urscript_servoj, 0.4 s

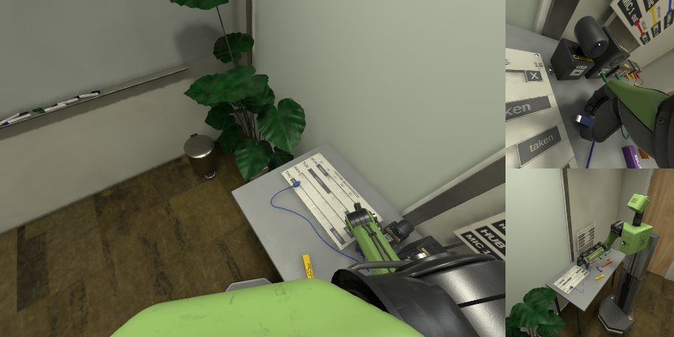R joints -11 27 75 -90 118, 220 -449 9, -12 9 -99, -53 -85 -1, 32, tips 15 23 124, 24 70 126, 7 70 125, -10 40 66. Torso joints 932. Base. Head -9 57. Camera 119 -10 845, 53 -8 -84, -15 -99 0
servoj([-0.1960, 0.4734, 1.3161, -1.5668, 2.0629])
rq_move(171)
set_thumb([0.015, 0.023, 0.124])
set_index([0.024, 0.070, 0.126])
set_middle([0.007, 0.070, 0.125])
set_ring([-0.010, 0.040, 0.066])
set_torso([0.932])
set_base([0.000, 0.000, 0.0000])
set_head([-0.1495, 0.9997])

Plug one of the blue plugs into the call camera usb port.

servoj([-0.1291, 0.4577, 1.2496, -1.6424, 2.0452])
rq_move(169)
set_base([0.000, 0.000, 0.0002])
set_head([-0.1475, 1.0000])
